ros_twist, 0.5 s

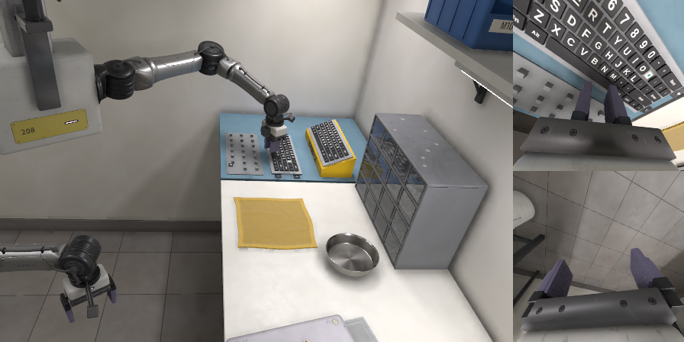R 561 -83 695, 0 0 -100, 0 -100 0, 94. L 299 717 796, 1 0 -100, 100 -5 1, 24. Camera 1301 -224 1591, -63 55 -55, 61 79 9

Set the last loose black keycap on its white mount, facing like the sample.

right_twist: {linear: {x: 0.000, y: 0.001, z: 0.000}, angular: {x: 0.00, y: 0.00, z: 0.00}}
right_gripper: {position: 0.094}
left_twist: {linear: {x: -0.009, y: -0.123, z: 0.004}, angular: {x: 0.00, y: 0.00, z: -1.44}}
left_gripper: {position: 0.024}
